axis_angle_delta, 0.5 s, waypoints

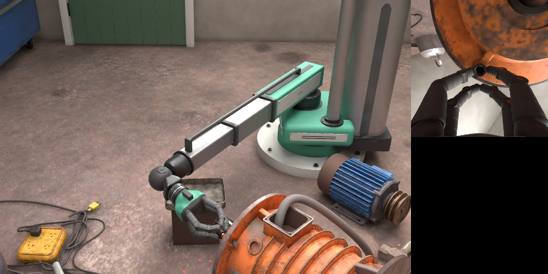R 382 910 302, -72 67 -17, -69 -67 26, 19, tips 17 -15 145, 18 20 147, -18 7 144, -18 -5 144. Camera 349 1907 1184, 6 -86 -51, -100 -6 -1

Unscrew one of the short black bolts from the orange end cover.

position: -0.1 -0.1 -0.3; rotation: -0.13 -0.90 0.41 0.4; gripper: 3.1; thumb: 0.1 -0.9 0.1; index: 0.0 0.4 -0.1; middle: 0.0 1.3 0.2; ring: 0.0 -1.5 0.2
